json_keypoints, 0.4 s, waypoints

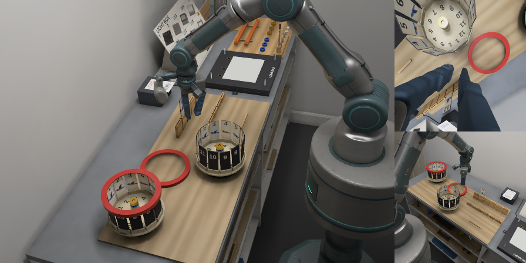R 573 -186 202, 1 2 -100, 96 26 1, 16. Base. Camera 455 1032 1175, 6 -75 -65, -100 -2 -7
{"arm": {"points": [572.1, -187.4, 322.4, 555.5, -190.3, 202.2, 590.3, -180.8, 202.6]}, "base": [0.0, 0.0, 0.000]}

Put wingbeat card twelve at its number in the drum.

{"arm": {"points": [617.1, -328.8, 334.4, 599.5, -324.5, 214.5, 634.3, -333.5, 214.4]}, "base": [0.0, -0.1, 0.000]}
